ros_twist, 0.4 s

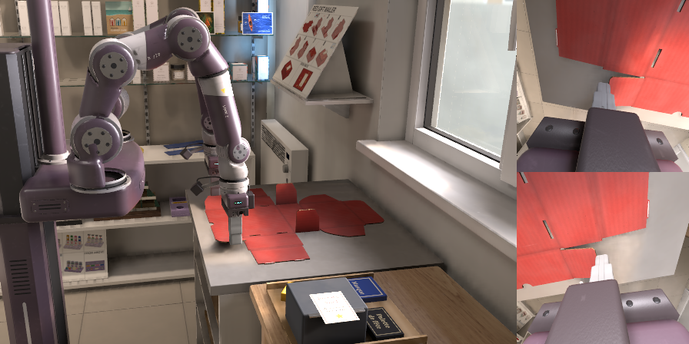R 363 -176 32, 1 -6 -100, 3 -100 6, 0. L 354 161 33, 0 6 -100, 3 -100 -6, 0. Base. Camera 178 -1361 598, 19 93 -31, 98 -20 1

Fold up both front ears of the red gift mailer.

right_twist: {linear: {x: -0.002, y: 0.030, z: 0.062}, angular: {x: 0.04, y: 0.01, z: 0.00}}
right_gripper: {position: 0.000}
left_twist: {linear: {x: -0.001, y: -0.030, z: 0.062}, angular: {x: -0.04, y: 0.00, z: 0.00}}
left_gripper: {position: 0.000}
cmd_vel: {linear: {x: 0.000, y: 0.000}, angular: {z: 0.000}}
